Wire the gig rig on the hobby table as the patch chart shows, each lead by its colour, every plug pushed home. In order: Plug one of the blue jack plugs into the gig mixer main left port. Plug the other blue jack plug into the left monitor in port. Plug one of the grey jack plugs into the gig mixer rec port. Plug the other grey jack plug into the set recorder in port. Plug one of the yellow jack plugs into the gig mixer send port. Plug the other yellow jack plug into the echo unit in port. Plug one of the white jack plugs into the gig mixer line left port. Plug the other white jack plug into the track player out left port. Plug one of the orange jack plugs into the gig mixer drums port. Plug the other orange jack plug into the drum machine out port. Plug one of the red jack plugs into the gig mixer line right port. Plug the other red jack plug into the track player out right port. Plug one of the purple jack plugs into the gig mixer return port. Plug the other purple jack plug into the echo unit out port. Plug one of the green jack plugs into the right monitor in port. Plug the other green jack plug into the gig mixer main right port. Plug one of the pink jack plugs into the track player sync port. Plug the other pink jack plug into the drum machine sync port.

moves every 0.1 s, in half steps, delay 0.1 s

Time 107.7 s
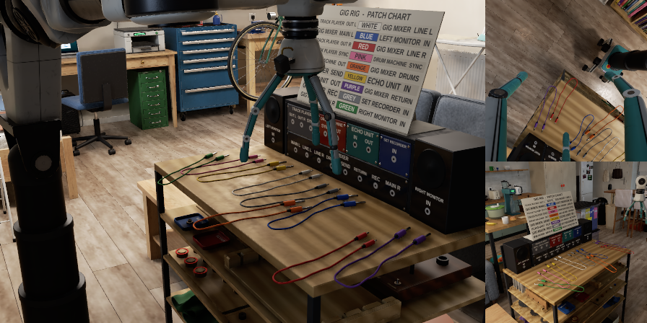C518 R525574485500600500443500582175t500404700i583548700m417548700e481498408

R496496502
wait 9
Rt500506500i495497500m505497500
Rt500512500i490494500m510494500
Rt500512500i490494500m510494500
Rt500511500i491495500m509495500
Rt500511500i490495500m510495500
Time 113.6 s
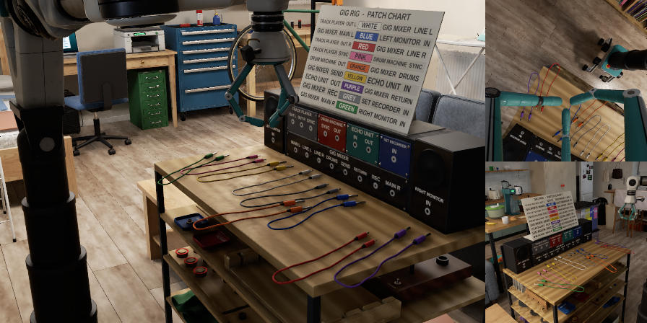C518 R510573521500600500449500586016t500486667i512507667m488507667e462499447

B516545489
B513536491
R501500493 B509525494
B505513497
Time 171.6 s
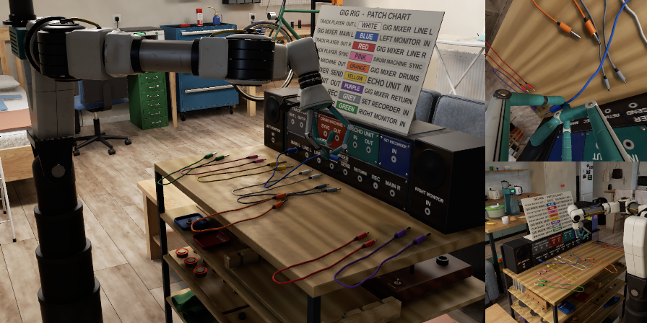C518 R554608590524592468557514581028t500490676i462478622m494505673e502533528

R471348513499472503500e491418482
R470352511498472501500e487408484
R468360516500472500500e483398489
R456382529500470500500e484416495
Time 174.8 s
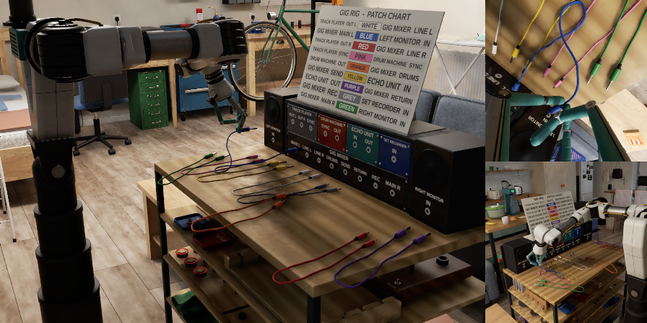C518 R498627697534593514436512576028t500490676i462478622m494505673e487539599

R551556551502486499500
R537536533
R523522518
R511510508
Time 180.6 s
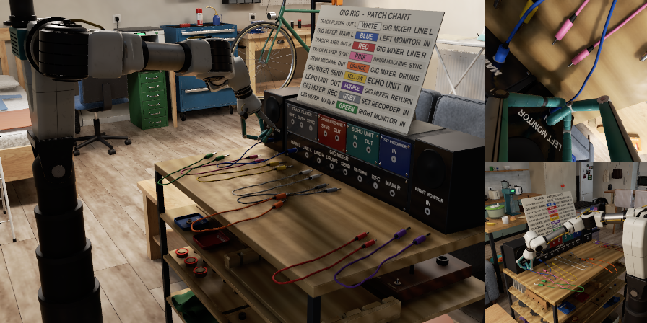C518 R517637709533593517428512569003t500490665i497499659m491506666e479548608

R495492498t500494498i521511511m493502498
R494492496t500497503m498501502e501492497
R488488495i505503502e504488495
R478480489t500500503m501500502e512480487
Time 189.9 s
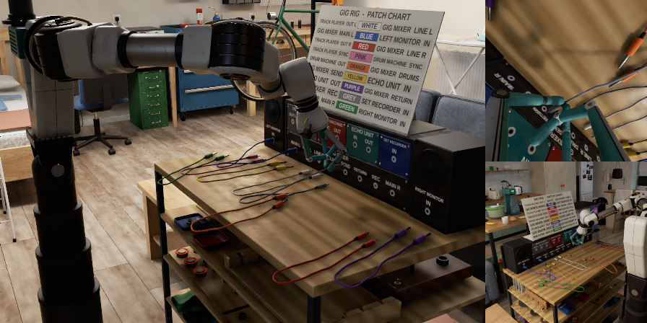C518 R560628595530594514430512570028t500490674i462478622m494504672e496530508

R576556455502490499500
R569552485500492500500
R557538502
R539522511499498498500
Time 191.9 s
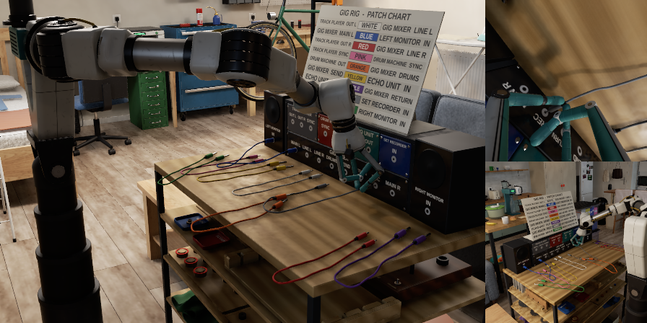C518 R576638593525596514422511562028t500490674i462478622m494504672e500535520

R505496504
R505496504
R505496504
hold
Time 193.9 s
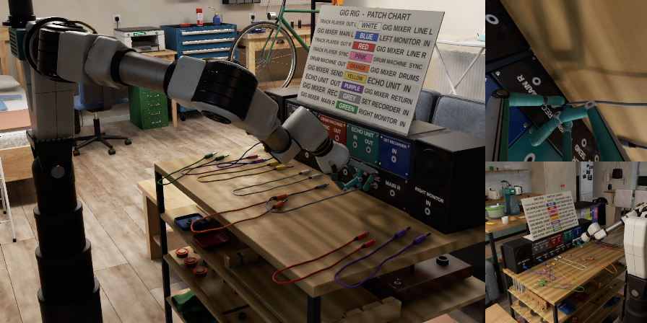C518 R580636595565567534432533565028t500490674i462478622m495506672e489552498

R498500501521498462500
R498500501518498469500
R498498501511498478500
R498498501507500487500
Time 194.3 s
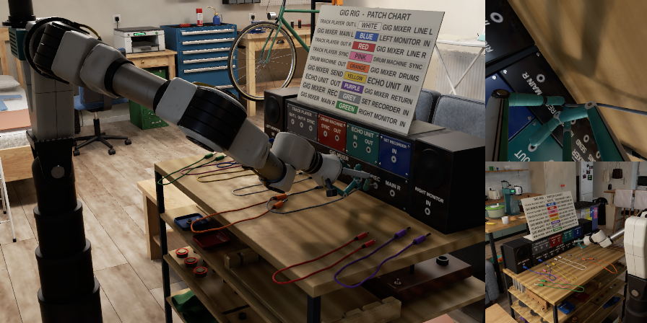C518 R581635595577548542439539569028t500490674i462478622m495506672e484562494

R497496504504500494500
hold
hold
hold
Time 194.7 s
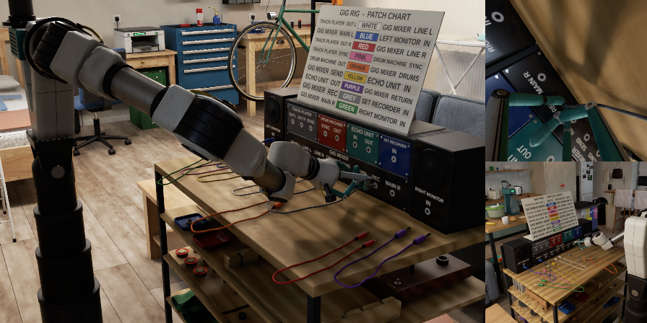C518 R581635596578546542440539569028t500490674i462478622m495505672e484563494

R498494501
Rt500502500
R497492499
hold
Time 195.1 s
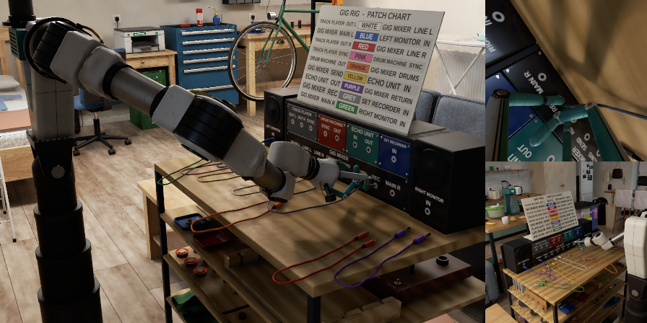C518 R581635595578545542440539569029t500490675i462478622m495505672e484563494

hold
hold
Rt500503503m503496502
hold
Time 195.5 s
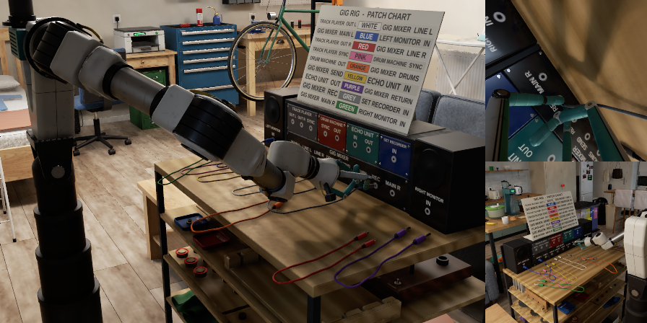C518 R581635595578546542440539569028t500490677i462478622m496506674e484563494

hold
Rt500503499m502494499
hold
hold
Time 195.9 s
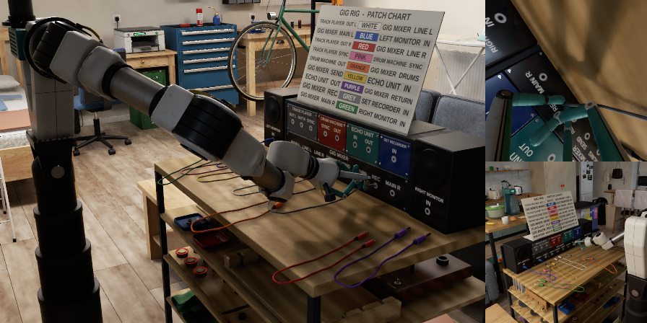C518 R580635595578545542440539569028t500491678i462478622m496506675e483563494

hold
hold
hold
R503498505
R505498506
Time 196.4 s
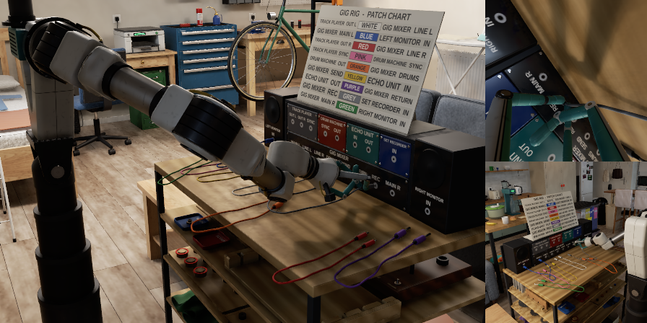C518 R581635595578545542440539569028t500491677i462478622m496506675e483563494

R509498509
R510498511
R512498510
R514496511
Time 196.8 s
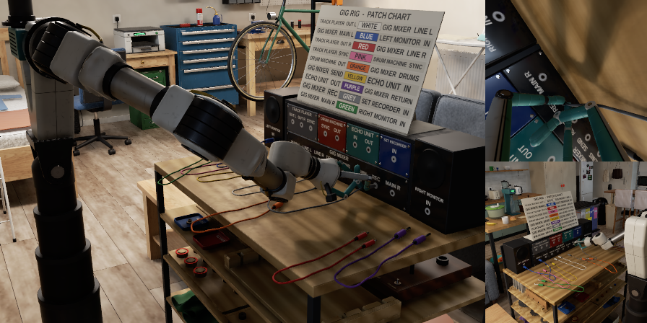C518 R582635596578545542440539570027t500491677i462478622m497507675e484563495

R515496512
R516496514
R517496516
R516496514t500501501m499493500
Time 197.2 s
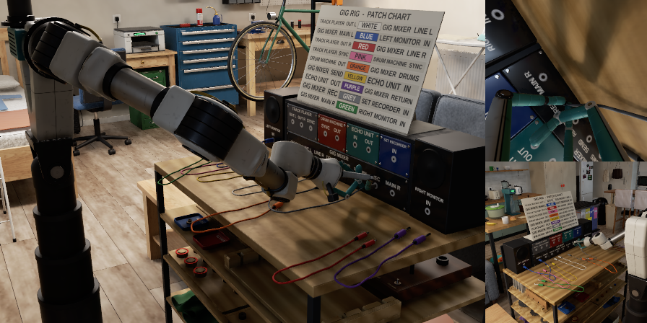C518 R583635596578546542440539570027t500492676i462478622m498508674e485564496

hold
hold
R507494510t500501501m500492500
R503494505
R500494504496500506500
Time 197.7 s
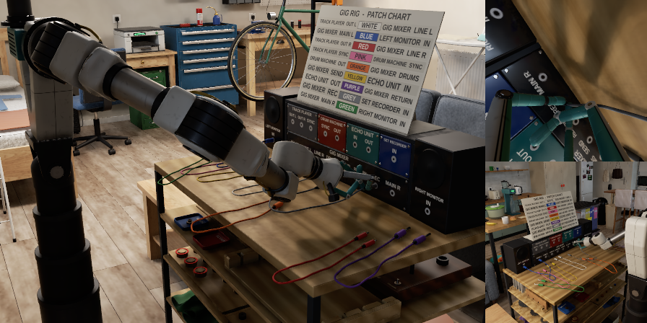C518 R583635596578545542440539570027t500492676i462478622m498508674e484564496

R497492504491500513500
R497492504486500525500e523446511
R499492503481498534500e531428518
R499492503480498540500e536420527
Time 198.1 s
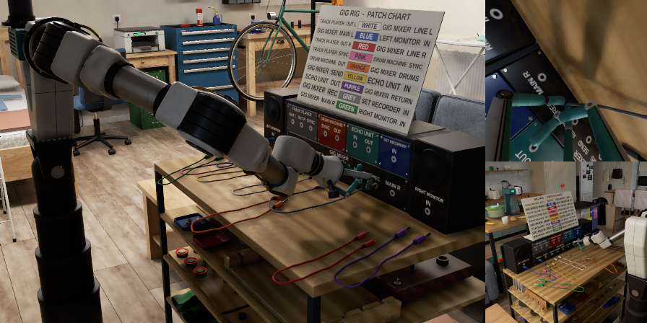C518 R582635596574554540437537568027t500491677i462478622m498507676e487557497

R499494503477500543500m501493498e540414538
R499494503477500543500
R499494503475500544500
R497494504476500541500t500501501
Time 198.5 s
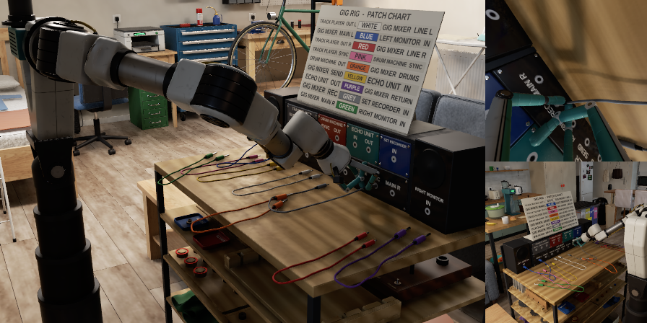C518 R582636596558575531428529563027t500491677i462478622m497507676e493544503

R497494504479500538500m502493498
hold
R497496504492498515500
R496498502
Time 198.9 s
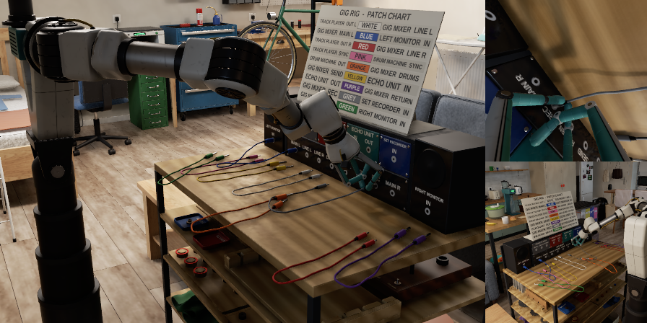C518 R581636595546585525424523561027t500491678i462478622m497506676e497537510

hold
hold
hold
Rt500505490i537521543m500496489
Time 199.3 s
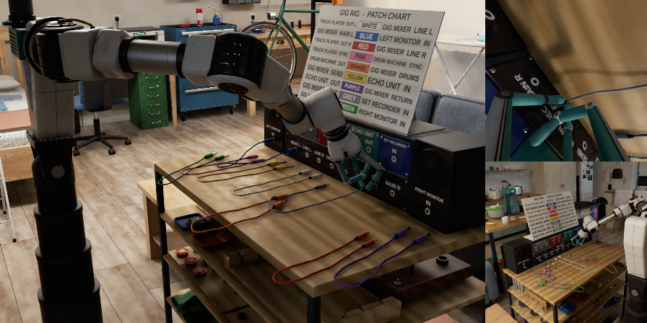C518 R581636595544586524424522561027t500490678i462478622m497505677e497536511

R496498502498500501500t500499489i541524543m495498487
Rt500494488i543525533m490501487
R494492501499500503500t500494491i527515510m490500491
R492492497497500504500t500497499i515509506m496501501
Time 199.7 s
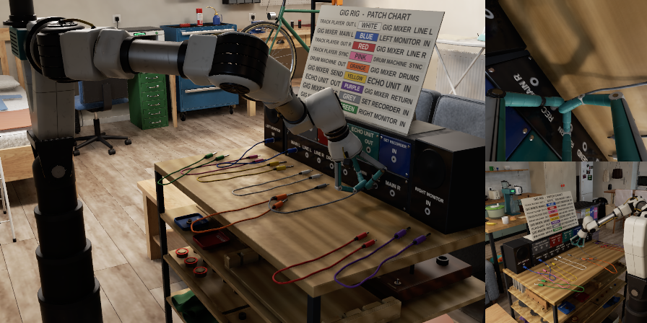C518 R581637596544587524423522560007t500487666i504502665m489506663e497536511

R492492497498500505500t500500503i506504502m500501505
R486486494496500506500i502502501m502501505
R477478489495500507500e497476495
R463466485496500509500i501500500
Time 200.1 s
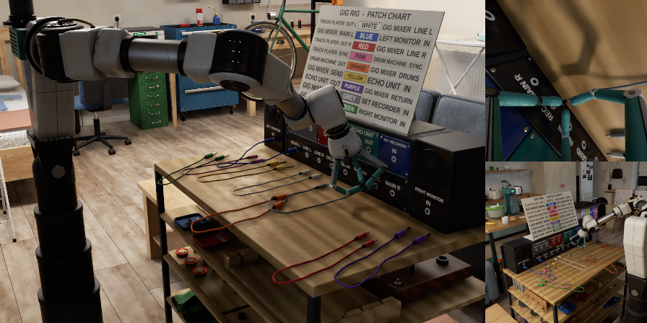C518 R579636595541588523423520560017t500485667i513508668m487507667e497534511

R451460483496500509500i499499500
R432464485496500509500
R416470494494498510500
R403482516496498509500
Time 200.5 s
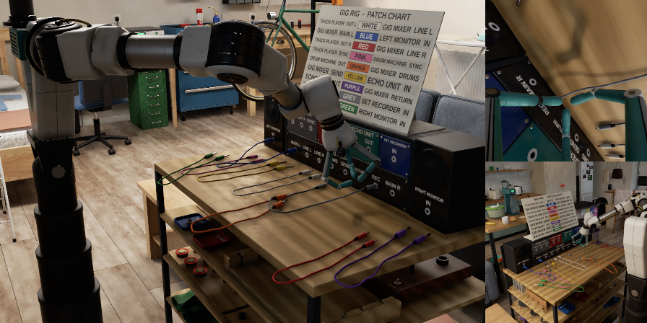C518 R569630592536591520422518560016t500485667i513507668m488507667e495530506

R397492537496496509500
R407500563496496509500e513492525
R422504585496496509500
R442506602497496508500
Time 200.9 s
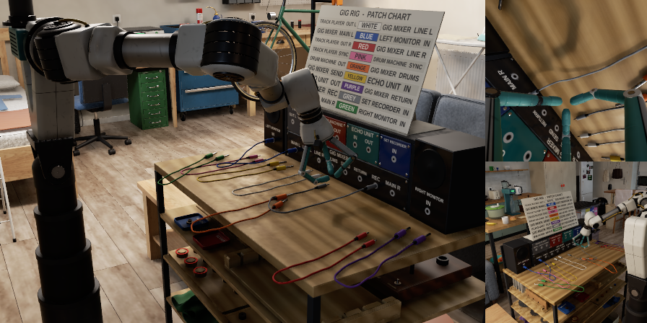C518 R555629598532593519420516558016t500485667i513507668m488507667e496529508

R459508604497496508500
R476506589
R487504567498498505500
R493502539
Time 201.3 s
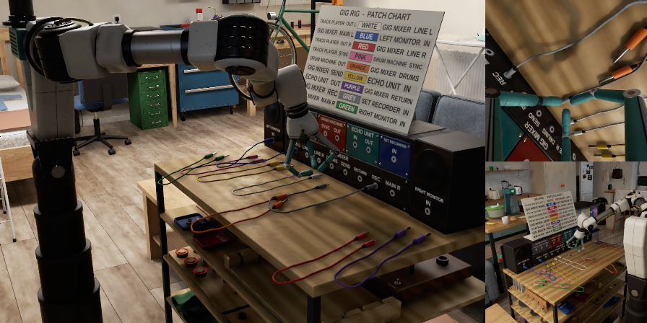C518 R549631615528594518418513556016t500485667i513507668m488507667e500529521

hold
hold
R496496502
hold
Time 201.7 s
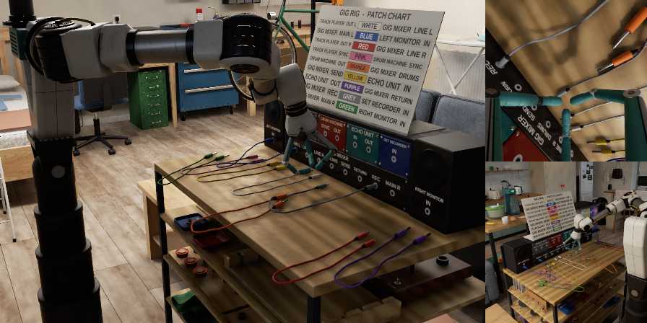C518 R549631617527595518418513556016t500485667i513507668m488507667e501529523

hold
Ri494496503
Ri488493493
Ri488493492
Ri488493491
Ri489494490
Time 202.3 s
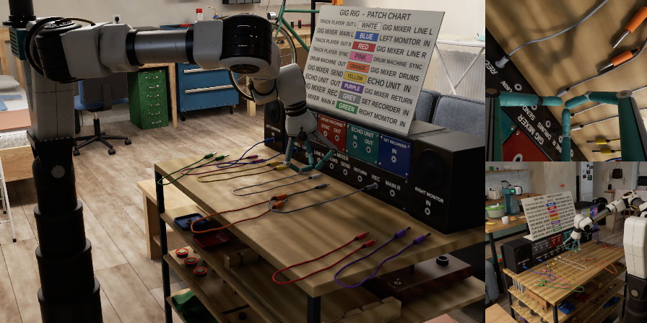C518 R549631617527595518418513556007t500485667i499499661m488507667e501529523

Ri489494490
Ri490494489
Ri491495489
Ri491495489
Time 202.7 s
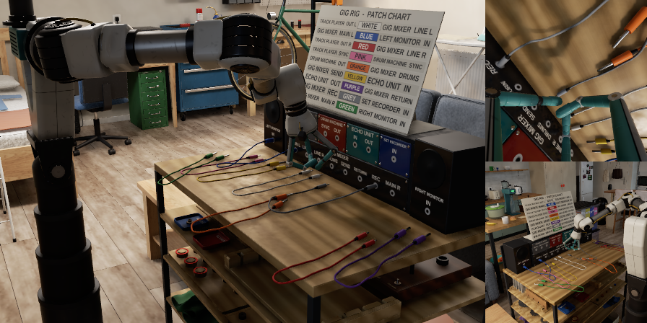C518 R549631617527595518418513556018t500485667i486492647m488507667e501529523

Ri492495490
Ri493496493
Ri493496494
Ri493496494
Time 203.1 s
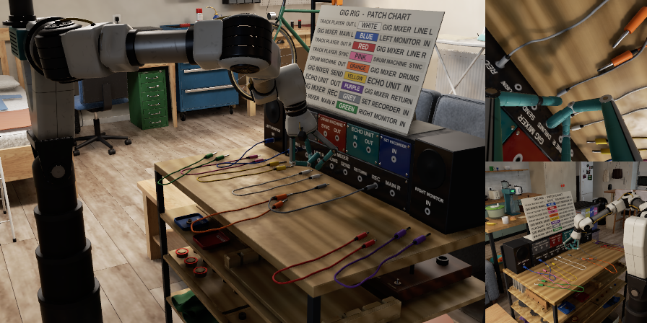C518 R549631617527595518418513556025t500485667i476486636m488507667e501529523

Ri493496494
R498508501i497498497
R498524501i497498497e501508506
R498546501i497498497
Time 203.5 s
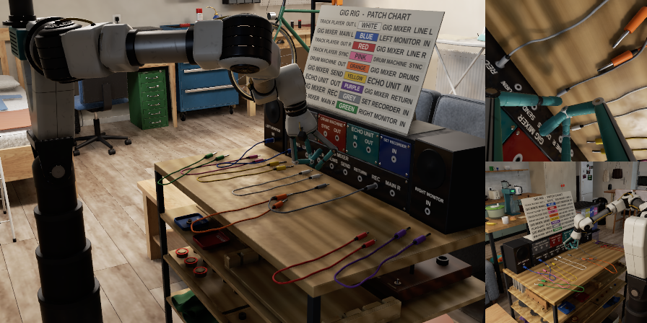C518 R549632617527595518418513556030t500485667i470483631m488507667e501529523

R499560503
R499566503i497499497
R501556502i497499497
R502538504i497498497
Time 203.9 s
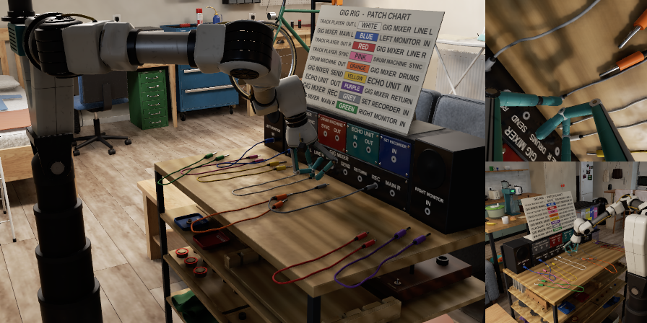C518 R549642617527595518418513556032t500485667i466481627m488507667e501534526

R502524504i497498497
Ri497498497
R501504502i498499497
hold
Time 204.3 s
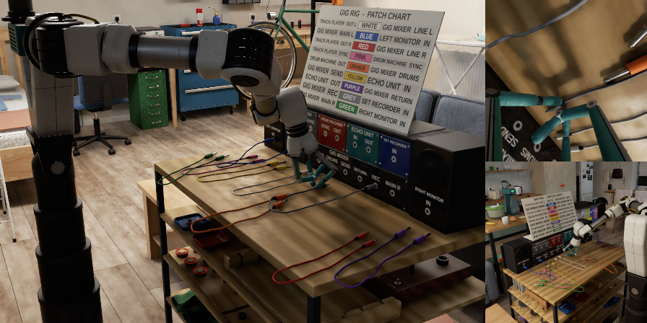C518 R550646618527595518418513556035t500485667i462478623m488507667e501536527

hold
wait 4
Rt500502502m503498502
hold
Rt500502502
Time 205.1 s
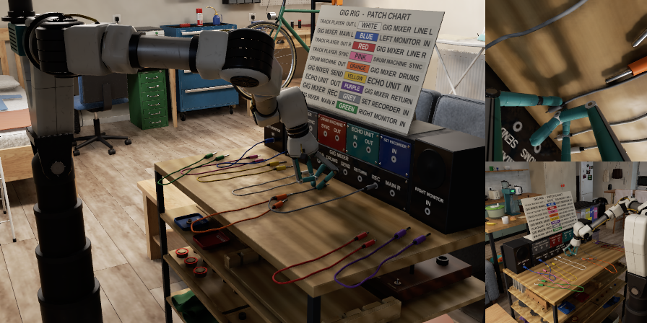C518 R550646618527595518418513556033t500487669i462478622m490506669e501536527

Rt500502502m503498502
Rt500502502
Rt500502502m503498502
Rt500502502m503498501
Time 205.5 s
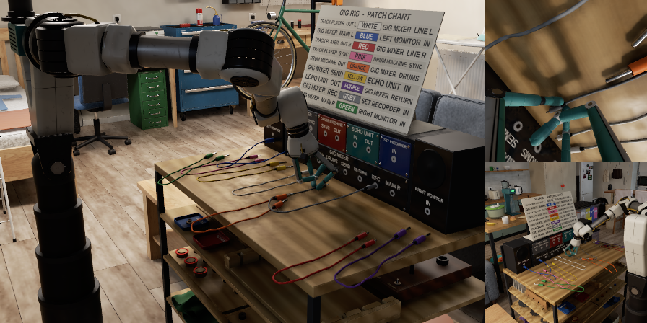C518 R550646617527595518418513556030t500489671i462478622m492504671e501536527

Rt500502502m504498501
Rt500502502m504498500
Rt500502502
Rt500502502
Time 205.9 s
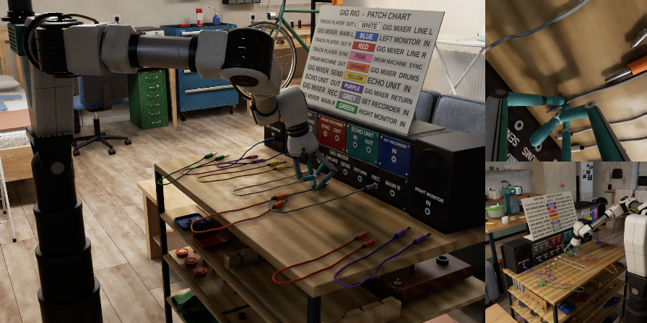C518 R550645617527595518418513556028t500490673i462478622m494504673e501536527

Rt500502502m503497498
hold
hold
hold
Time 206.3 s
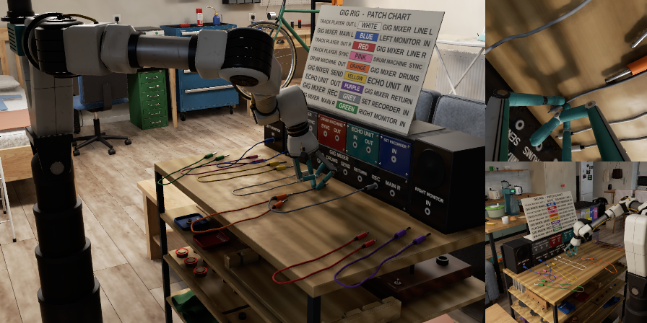C518 R550645617527595518418513556028t500491674i462478622m494505673e501536527

R495504503
R495502503
R495492503t500502500
R496480502
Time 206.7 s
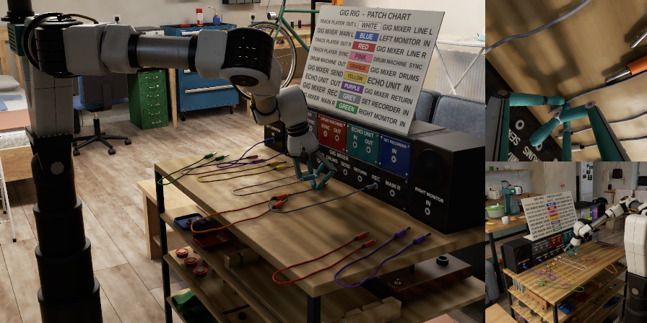C518 R550645617527595518418513556028t500490675i462478622m494505673e501536527

R496456500
R493428495
R485400488m502496498
R478380480500502500500e486442451
